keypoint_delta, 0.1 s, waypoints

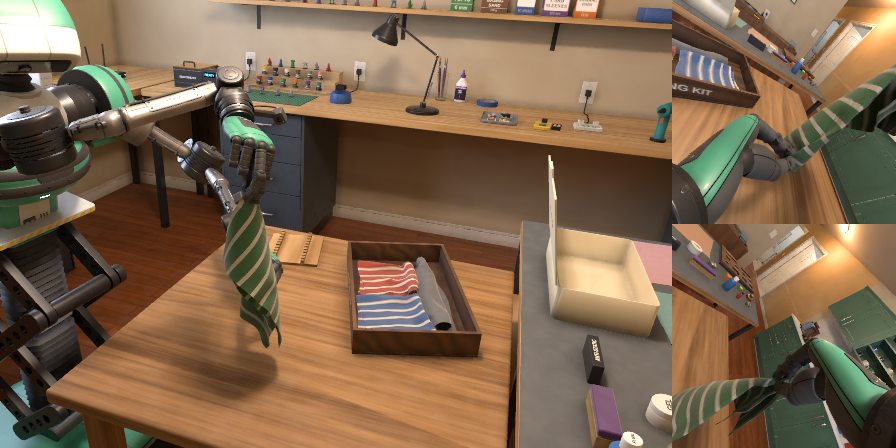R -131 325 811, -10 88 -46, 61 -31 -73, 0, tips 15 39 124, 24 52 126, 6 53 125, -10 43 55, -22 42 51. L -145 572 898, -21 32 -92, -98 -12 18, 0, tips 16 -37 125, 25 -49 125, 9 -50 127, -10 -42 56, -22 -41 51. Base. Camera 1425, 2 42 91, 100 -4 0

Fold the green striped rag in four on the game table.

R488505484496502504502499497t502516495i497489496m499495498r500500500l500500501 L517477499479528520478526515t500479492i496509496m497510494r500499499l500500500 B500500500
